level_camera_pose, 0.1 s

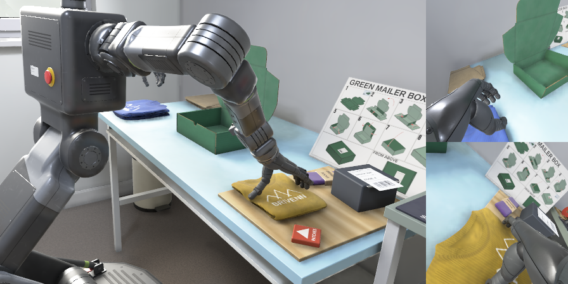R 186 478 924, 0 100 0, 85 0 52, 96, tips 15 -36 106, 21 130 107, 4 130 108, -13 130 105, -31 125 84. L -238 334 1617, 19 90 -40, -90 0 -43, 42, tips 15 -18 124, 21 -75 125, 4 -75 125, -12 -76 122, -28 -77 109. Base. Camera 1253, 1 34 94, 100 -4 0
R547619481500600500585500552096t500500500i500500500m500500500r500500500l500500500 L441583654519590460410500457042t500500500i500500500m500500500r500500500l500500500 B500500500

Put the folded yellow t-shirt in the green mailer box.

Rt500512510i500488510m500488510r500488510l502491510 Lr500501500
